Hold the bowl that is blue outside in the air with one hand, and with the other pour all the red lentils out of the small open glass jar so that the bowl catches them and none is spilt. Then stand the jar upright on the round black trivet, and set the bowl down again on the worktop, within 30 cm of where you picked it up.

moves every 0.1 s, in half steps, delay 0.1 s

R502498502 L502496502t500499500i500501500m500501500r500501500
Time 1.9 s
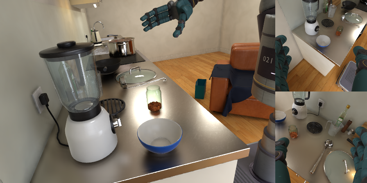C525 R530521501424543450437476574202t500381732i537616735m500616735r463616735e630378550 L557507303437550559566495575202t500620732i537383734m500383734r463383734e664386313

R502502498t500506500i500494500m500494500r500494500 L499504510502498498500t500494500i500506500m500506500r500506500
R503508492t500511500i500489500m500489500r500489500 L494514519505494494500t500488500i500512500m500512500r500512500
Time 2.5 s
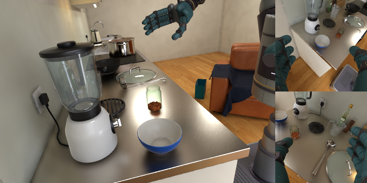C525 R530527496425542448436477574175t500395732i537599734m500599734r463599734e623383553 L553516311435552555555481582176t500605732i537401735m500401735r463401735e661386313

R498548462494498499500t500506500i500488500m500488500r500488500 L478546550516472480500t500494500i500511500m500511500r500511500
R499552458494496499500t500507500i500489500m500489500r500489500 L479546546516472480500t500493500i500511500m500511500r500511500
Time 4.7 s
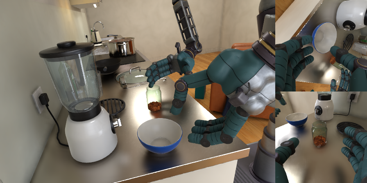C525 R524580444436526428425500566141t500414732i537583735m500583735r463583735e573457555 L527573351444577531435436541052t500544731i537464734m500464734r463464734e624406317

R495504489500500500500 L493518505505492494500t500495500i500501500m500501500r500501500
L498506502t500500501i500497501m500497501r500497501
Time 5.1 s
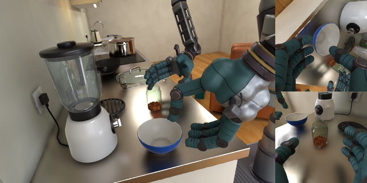C525 R523581443436526428425500566141t500414732i537583735m500583735r463583735e572459554 L526576352445578531432437537050t500541732i537463735m500463735r463463735e622409317

hold
hold
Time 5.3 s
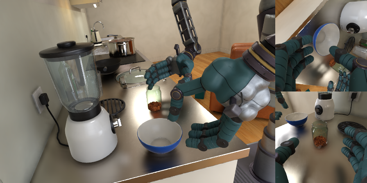C525 R523581443436526428425500566141t500414732i537583735m500583735r463583735e572459554 L526576351445578531432437537050t500541732i537463734m500463734r463463734e622408317

hold
R504494500 L504494502
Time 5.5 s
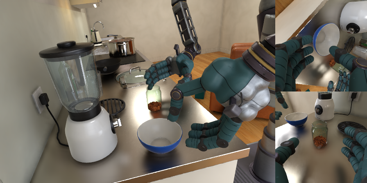C525 R523581443436526428425500566141t500414732i537583735m500583735r463583735e572459554 L526576351445578531432437537050t500541732i537463734m500463734r463463734e622408317

hold
R502494500
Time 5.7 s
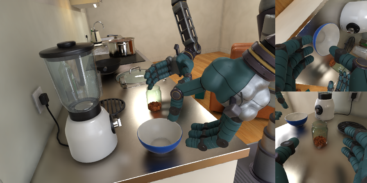C525 R523581443436526428425500566141t500414732i537583735m500583735r463583735e572458554 L526576352445578531432437537050t500541732i537463734m500463734r463463734e622408317

hold
hold
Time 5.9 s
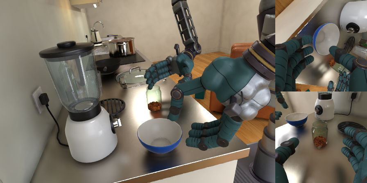C525 R523581443436526428425500566141t500414732i537583735m500583735r463583735e572458554 L526576352445578531432437537050t500541732i537463734m500463734r463463734e622408317

R495506491t500505500i500497500m500497500r500497500 L500512502t500496499i500503500m500503500r500503500
R488516481t500510500i500492500m500492500r500492500 L498526504t500494499i500505500m500505500r500505500
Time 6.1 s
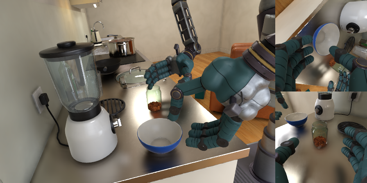C525 R522581442436526428425500566140t500414732i537583735m500583735r463583735e572459554 L526577352445578531432437537049t500540732i537463734m500463734r463463734e621409317

R478526467t500512500i500488500m500488500r500488500 L493544505t500494500
R468530460i500488500m500488500r500488500 L490550503t500495500i500505500m500505500r500505500
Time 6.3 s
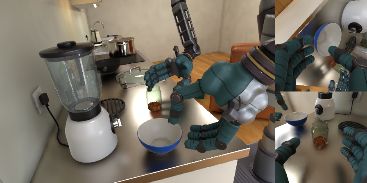C525 R520584439436526428425500566127t500421732i537576735m500576735r463576735e570462551 L525581352445578531432437537041t500536732i537467734m500467734r463467734e618412317

R465528458t500506500i500488500m500488500r500488500 L493552505498498500500t500496500i500504500m500504500r500504500
R467522458t500504500i500488500m500488500r500488500 L495544506t500495500i500504500m500504500r500504500
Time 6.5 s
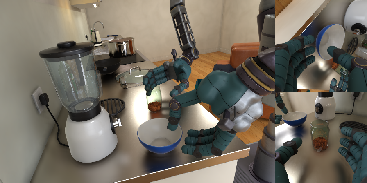C525 R516588434436525427425500566116t500425732i537569735m500569735r463569735e568466548 L524587353445578531432437537036t500534732i537469734m500469734r463469734e614417317

R472514463t500505500i500488500m500488500r500488500 L497530506t500495500i500505500m500504500r500504500
R475508471500502500500t500507500i500488500m500488500r500488500 L500520502t500496500i500504500m500504500r500504500
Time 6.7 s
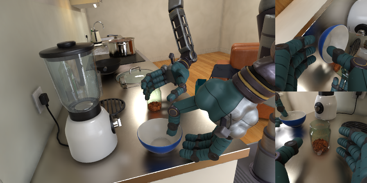C525 R512590430436525427425500566106t500427732i537562735m500562735r463562735e566469545 L523591353445578530432437537031t500531732i537471734m500471734r463471734e611420318

R483504476t500511500i500488500m500488500r500488500 L500508502t500495500i500505500m500504500r500504500
R488502482t500512500i500488500m500488500r500488500 Lt500495500i500504500m500504500r500504500
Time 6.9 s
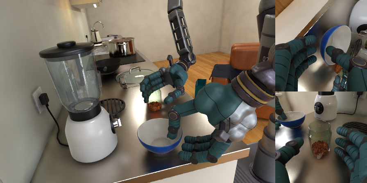C525 R510591427436525427425501566094t500432732i537555735m500555735r463555735e565470543 L523593354445578530432437537027t500529732i537474734m500474734r463474734e610421319

R493498491t500512500i500488500m500488500r500488500 Li500504500m500504500r500504500
Rt500512500i500488500m500488500r500488500 Lt500496500i500505500m500504500r500504500
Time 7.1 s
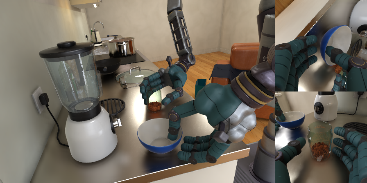C525 R509591426436525428425501566080t500439732i537547735m500547735r463547735e564470541 L523593353445578530432437537021t500526732i537477734m500476734r463476734e610421319

Rt500512500i500488500m500488500r500488500 Lt500496500m500504500r500504500
Rt500512500i500495500m500494500r500500499 Lt500496500i500505500m500504500r500504500
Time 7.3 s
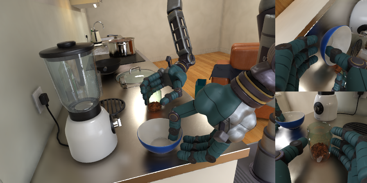C525 R509591426436525428425500566067t500445732i537540735m500541735r463541735e564470541 L523593353445578530432437537017t500524732i537480734m500478734r463478734e610421319

R502498502t500501500i500499500m500499500r500499500 Lt500496500i500505500m500504500r500504500
Rt500508498i500497499m500495498r500494498 Lt500496500i500505500m500504500r500504500
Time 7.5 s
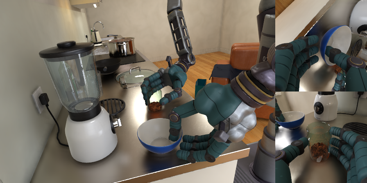C525 R509591426436525428425500567066t500447732i537539735m500542736r463542735e564470541 L523593353445578530432437537012t500521732i537482734m500481734r463481734e610421319

Rt500515496i500492498m500489497r500488498 Lt500496500i500505500m500505500r500504500
Rt500523494i500489497m500486496r500486497 Lt500496500i500505500m500505500r500505500
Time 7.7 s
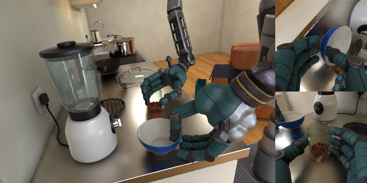C525 R509591426436525428425500566065t500447732i537537734m500540735r463540735e564470541 L523593353445578530432437537008t500519732i537485734m500483734r463483734e610421319

Lt500501500i500505500m500505500r500505500
Rt500523495m500486497r500486497 Lt500501500i500505500m500501500r500505500
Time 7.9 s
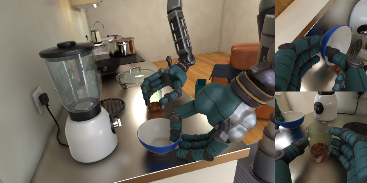C525 R509591426436525428425500567064t500448732i537537734m500540735r463540735e564470541 L523593353445578530432437537006t500519732i537488735m500485735r463486734e610421319

Li500503500m500499500r500505500
Lt500494498i500502499m500503499r500501499
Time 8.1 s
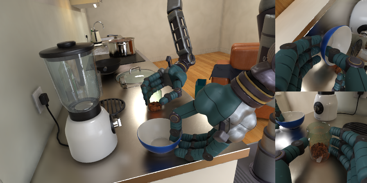C525 R509591426436526428425500567064t500448732i537537734m500540735r463540735e564470541 L523593353445578530432437537007t500520732i537490735m500485735r463489735e610421319

Lt500486494i500505497m500508497r500504497
Lt500479491i500509496m500512496r500508496
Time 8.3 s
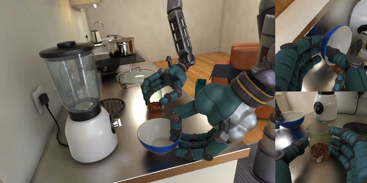C525 R509591426436526428425500567064t500448732i537537734m500540735r463540735e564470541 L523593353445578530432437537004t500518731i537491734m500486735r463489734e610421319

Lt500480491i500509496m500512495r500509496
Li500509496
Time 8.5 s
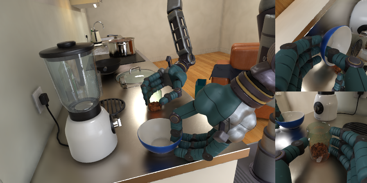C525 R509591426436526428425500567064t500448732i537537734m500540735r463540735e564470541 L523593353445578530432437537002t500516731i537491734m500486735r463490733e610421319

Li500510496m500512495
hold
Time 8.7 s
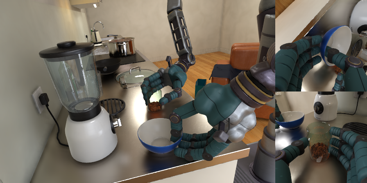C525 R509591426436526428425500567064t500448732i537537734m500540735r463540735e564470541 L523593353445578530431438537002t500516731i537491734m500486734r463490733e610421319

L504494502
hold
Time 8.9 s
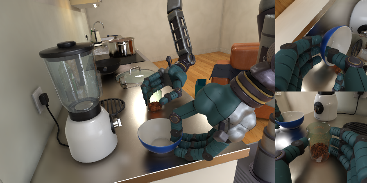C525 R509591426436526428425500567064t500448732i537537734m500540735r463540735e564470541 L523593353445578530431438537002t500516731i537491734m500486734r463490733e610421319

hold
hold
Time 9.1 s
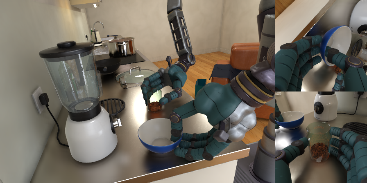C525 R509591426436526428425500567064t500448732i537537734m500540735r463540735e564470541 L523593353445578530431438537002t500516731i537491734m500486734r463490733e610421319

R502480500 L502486502
R500462500502498502500 L502476502
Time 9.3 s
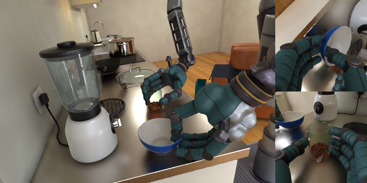C525 R509590426436526428425500567064t500448732i537537734m500540735r463540735e564469541 L523592354445578530431438537002t500516731i537491734m500486734r463490733e610420319

R496442498505492509500e504454502 L502464504
R496436498510486517500 L503460508502504502500
